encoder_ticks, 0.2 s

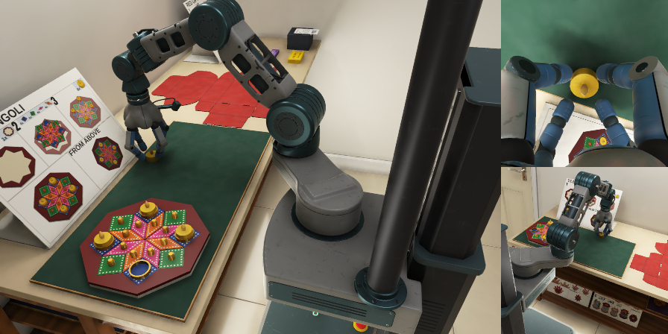R joints 52 -46 37 86 0 58 -76, 606 -171 44, 0 0 -100, 34 94 0, 46, tips 0 -33 157, 32 0 157, 0 33 157, -33 0 158. Torso joints 529. Base. Camera 7 636 665, 27 -76 -59, -95 -31 -4
2635,1520,2464,3028,2050,2703,1188,46,0,-33,157,32,0,157,0,33,157,-33,0,158,529,0,0,2048

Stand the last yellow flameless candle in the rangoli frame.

2637,1518,2471,3036,2050,2687,1188,47,0,-33,157,33,0,157,0,33,158,-33,0,157,529,0,0,2048
